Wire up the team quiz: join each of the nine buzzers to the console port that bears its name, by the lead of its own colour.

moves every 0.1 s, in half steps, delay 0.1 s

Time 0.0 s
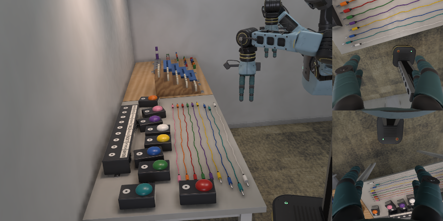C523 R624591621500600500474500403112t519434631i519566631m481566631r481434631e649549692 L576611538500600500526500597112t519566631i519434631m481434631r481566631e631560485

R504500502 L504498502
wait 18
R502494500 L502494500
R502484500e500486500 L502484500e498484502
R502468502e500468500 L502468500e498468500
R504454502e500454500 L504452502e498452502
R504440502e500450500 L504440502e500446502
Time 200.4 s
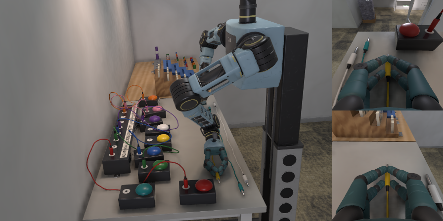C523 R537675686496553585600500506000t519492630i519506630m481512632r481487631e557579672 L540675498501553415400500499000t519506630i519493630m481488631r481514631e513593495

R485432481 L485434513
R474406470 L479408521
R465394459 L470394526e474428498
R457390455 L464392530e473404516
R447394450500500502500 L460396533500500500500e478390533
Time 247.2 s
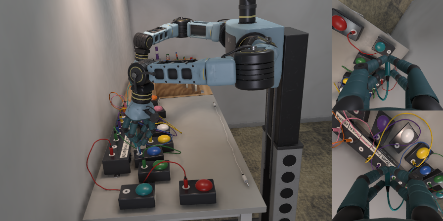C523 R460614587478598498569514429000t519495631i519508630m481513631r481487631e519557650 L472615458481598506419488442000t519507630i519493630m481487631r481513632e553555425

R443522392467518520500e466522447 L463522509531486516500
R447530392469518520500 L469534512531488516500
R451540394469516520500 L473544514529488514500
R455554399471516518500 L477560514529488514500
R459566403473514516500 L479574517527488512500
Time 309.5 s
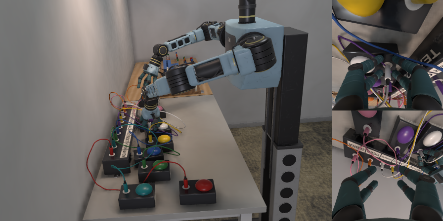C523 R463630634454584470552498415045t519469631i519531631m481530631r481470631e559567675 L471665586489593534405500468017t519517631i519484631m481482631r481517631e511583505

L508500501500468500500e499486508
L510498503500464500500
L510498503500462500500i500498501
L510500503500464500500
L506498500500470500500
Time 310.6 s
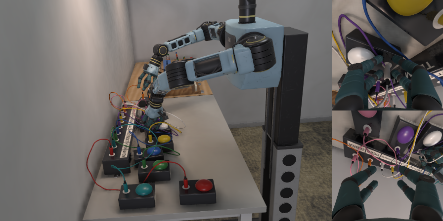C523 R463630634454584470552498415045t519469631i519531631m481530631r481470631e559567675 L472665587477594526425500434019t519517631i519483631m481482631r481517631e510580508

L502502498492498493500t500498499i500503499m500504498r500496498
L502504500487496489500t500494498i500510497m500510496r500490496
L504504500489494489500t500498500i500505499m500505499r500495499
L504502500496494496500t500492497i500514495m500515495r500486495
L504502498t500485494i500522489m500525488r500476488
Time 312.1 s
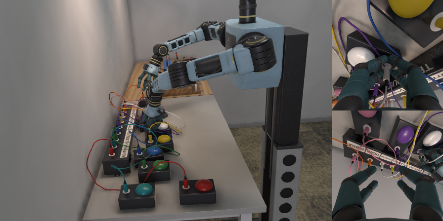C523 R463630633454584471552499415045t519469631i519531631m481530631r481470631e559567675 L472665587481596520427500432000t519508632i519494631m481483632r481516632e512581512

Lt500493499i500506500
L506508502500494498500t500491496i500510495m500512496r500489496
L506510504500488498500t500480489i500526483m500529486r500472486
L508510507500480498500t500470479i500538467m500541473r500461473
L506508504502476500500t500468478i500540464m500542469r500461471
L504508502506482504500r500462471
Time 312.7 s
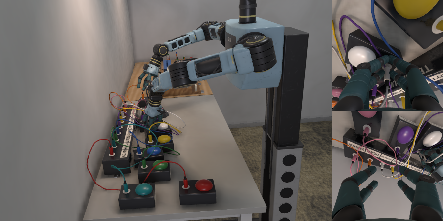C523 R463630634454584471552499415045t519469631i519531631m481530631r481470631e559567675 L473665587481597517431499428000t518506631i519497631m481487630r481510630e513581514

L502510502508490507500
L502512500509496509500
L502516502511498511500
L502518500513500515500i500539465
L502520500515500517500e496514474
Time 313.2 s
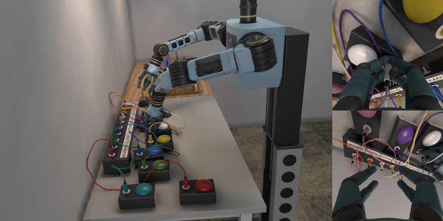C523 R463629633454584471552499415045t519469631i519531631m481530631r481470631e559567675 L473665587475595519437499422000t518506631i519497631m481487631r481510630e512580512

L502522502517500517500t501469479
L500522502519498517500
L500524502517500517500
L500524502517500515500i500538466
L498524504515500515500
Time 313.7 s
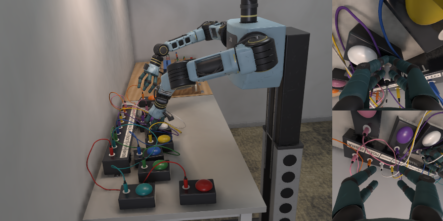C523 R463629633454584471552499415045t519469631i519531631m481530631r481470631e559567675 L474665587465590527437498422000t518506631i519498630m481488631r481509630e510580507

L496524504515500513500m500537470r500466473
Lm500536471
hold
hold
hold
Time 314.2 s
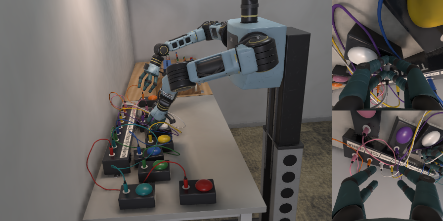C523 R464629633454584471552499415045t519469631i519531631m481530631r481470631e559567675 L474664587459585532437499422000t518506631i519498630m481492629r481505628e510580504

L498512502502500500500
L502500498500502500500t501469480i500538467m500535472r500468474
L502498498502508500500t501477486i500529478m500528481r500475483
L500498496502514498500t501494496i500508494m500510495r500493496
L498498496500518494500t501509500i500488500m500493501r500510502
L496498496495520492500t501511500i500487501m500490502r500513503
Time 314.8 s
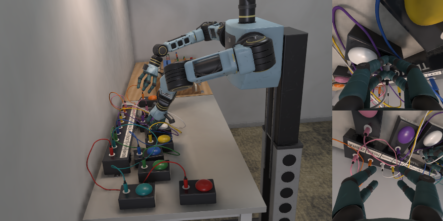C523 R463630634454584470552498415045t519469631i519531631m481530631r481470631e559567675 L474664587461586534434499425000t518506631i519496630m481493629r481505628e509579503

L494500500491518489500t500509501m500487503
L494500502489514489500i500493501m500492502r500507502e502492526
L496500504487508489500m500498501r500502501
L498500504487504489500
Lm500501500
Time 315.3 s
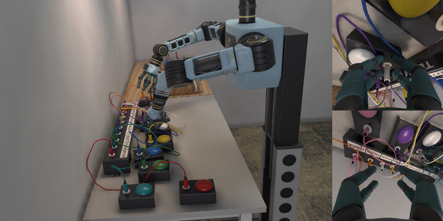C523 R463630634454584470552498415045t519469631i519531631m481530631r481470631e559567675 L473664587472591531425500434016t518517631i519484631m481482631r481517631e509577506

L502500498496500496500
hold
hold
hold
L500498500506500506500
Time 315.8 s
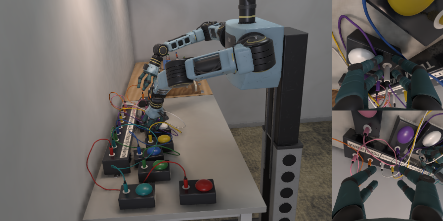C523 R463630634454584470552499415045t519469631i519531631m481530631r481470631e559567675 L472665587476593528424500434017t518517631i519483631m481483631r481517631e510578508

L500498502511498511500t500499500i500501500m500502499r500498499
L500498502517496515500t500496498i500506498m500508497r500492497
L504502500517494513500t500491497i500513496m500514495r500486495
L504502498511494509500t500490496i500515494m500516494r500484494
L504500498506496504500t500492497i500512495m500515494r500486494
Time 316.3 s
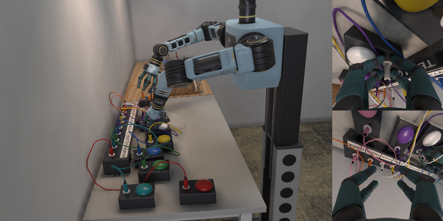C523 R463630634454584470552498415045t519469631i519531631m481530631r481470631e559567675 L472665588468588535426500433008t518513629i519488629m481486630r481513630e509577505

Lt500506503i500491503m500497501r500503501
Lt500502503i500496504
Lm500498501
Lt500499502
Lt500497501i500503501
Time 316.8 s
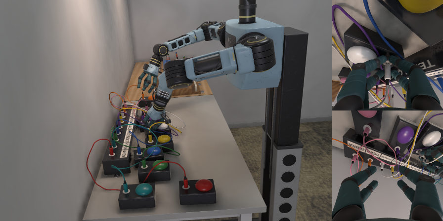C523 R463630634454584470552498415045t519469631i519531631m481530631r481470631e559567675 L472664588466587536427500431003t518510630i519491630m481485631r481515631e509577504

Lt500496500
Lt500495500i500505500
L500504498t500495500i500505500
Lt500495500i500505500
Lt500494499i500506499
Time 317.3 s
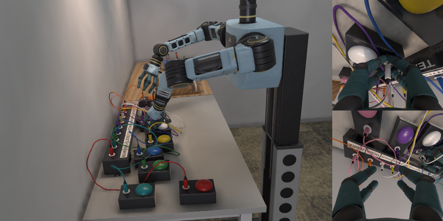C523 R463630634454584470552499415045t519469631i519531631m481530631r481470631e559567675 L472664588466587536427500431000t518505632i519492632m481485631r481515631e509577504

Li500507499
Lt500497499i500504499m500501500
Lt500486492i500521489m500518492r500482493
Lt500475484i500535475m500534480r500467481
Lt500469477i500543462m500540470r500460470
Li500543463m500538471
L498506498496492500500r500461471
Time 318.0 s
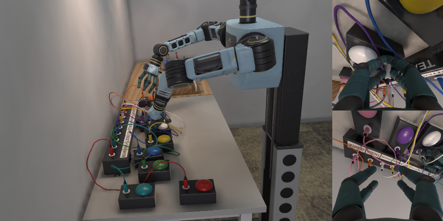C523 R463630634454584470552498415045t519469631i519531631m481530631r481470631e559567675 L473664588466587536427501431000t518502631i519493632m481490630r481512630e509577504

L498508502494482498500t501472479
L500508502494480496500e511518517
L500510502498484498500e509522513
L498512500e508520505
L498516500t500471479e505516508
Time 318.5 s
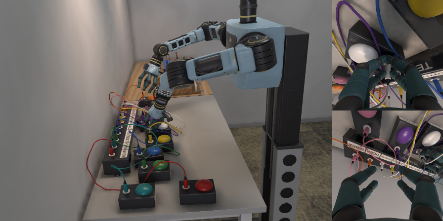C523 R463629634454584471552499415045t519469631i519531631m481530631r481470631e559567675 L473664588465588531434500424000t519502631i519493632m481490629r481512630e510579506

L498520500498498498500
L496522500494498496500
L496524500491498489500i500542464
L496526500487500485500
L496528498485500483500
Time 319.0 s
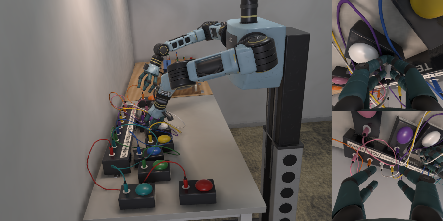C523 R464629633454584471552499415045t519469631i519531631m481530631r481470631e559567675 L473664589466589529436500423000t519502631i519494631m481490629r481512630e510580508

L496528498483500481500m500537472
L494528500483500481500
L496528500483500481500
L496528500485500483500r500462472
L496528498489500485500
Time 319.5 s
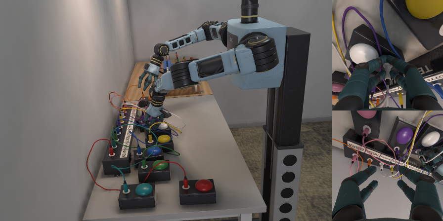C523 R464629633454584471552499415045t519469631i519531631m481530631r481470631e559567675 L473665589476595520436500423000t519502631i519493632m481490629r481512629e513582514

L496528498493500487500
L496526498495500492500
L496526498
hold
hold
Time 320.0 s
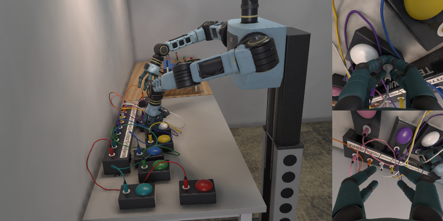C523 R464629633454584471552499415045t519469631i519531631m481530631r481470631e559567675 L473665589481597516436500423000t519502631i519494632m481490629r481512629e515583517

L500512498498500498500
L502500498500500500500t500472479m500536473
L500498496502506502500t500480486i500533476m500529482r500470482
L498498494504512504500t500497496i500513492m500512496r500486495
L500498494504514504500t500513500i500492499m500495502r500503501
L502494494506512506500t500510501i500493500m500496502
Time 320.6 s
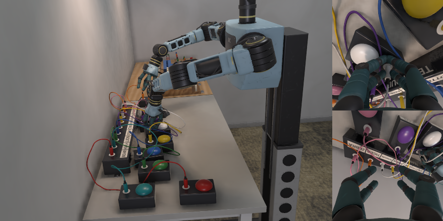C523 R463630634454584470552498415045t519469631i519531631m481530631r481470631e559568675 L472665588480596518433500425000t519504630i519493631m481489629r481512630e513582514

L502482494511508511500t500512501i500489500m500492501r500506501e484480475
L502468496515504515500i500492501m500493501r500506501
L504458496519500517500t500505500i500494500m500495500
L506452494517500517500m500498500r500502500
L515446489513500511500
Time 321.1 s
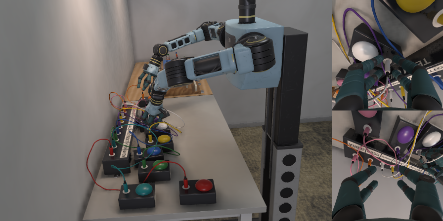C523 R463630634454584470552498415045t519469631i519531631m481530631r481470631e559567675 L472660588472592528429500429019t519518631i519483631m481481631r481519631e509577506

L523438480
L536420470
L549406463t500506500i500494500m500494500r500506500
Re496500500 L565404460t500512500i500488500m500489500r500511500e494432449
L581412464
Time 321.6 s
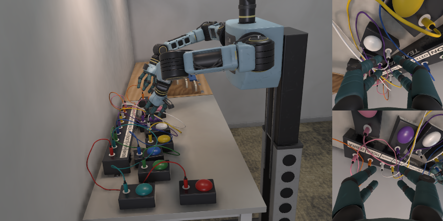C523 R463630634454584470552498415045t519469631i519531631m481530631r481470631e559567675 L478644584467588533430500429024t519520631i519480631m481479631r481520631e506566495

L588434470t500506500
L588454478r500503500
L571474485
L549486489
L526494494
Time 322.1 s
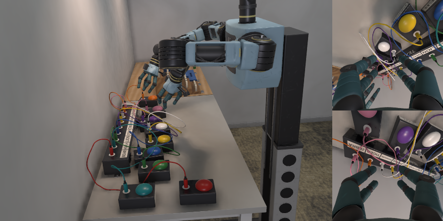C523 R463630634454584470552498415045t519469631i519531631m481530631r481470631e559567675 L496630577467588533429500429045t519530631i519469631m481470631r481530631e506556487

hold
hold
hold
hold
hold
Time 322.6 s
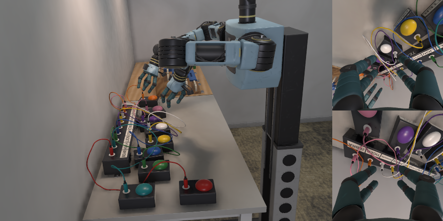C523 R463630634454584470552498415045t519469631i519531631m481530631r481470631e559567675 L499629577467589533429500429045t519530631i519469631m481470631r481530631e506555487

hold
hold
hold
hold
hold
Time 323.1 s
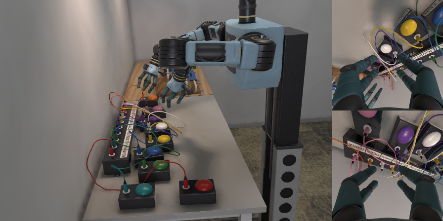C523 R463630634454584470552498415045t519469631i519531631m481530631r481470631e559567675 L499629577468589533429500429045t519530631i519469631m481470631r481530631e506555487

done
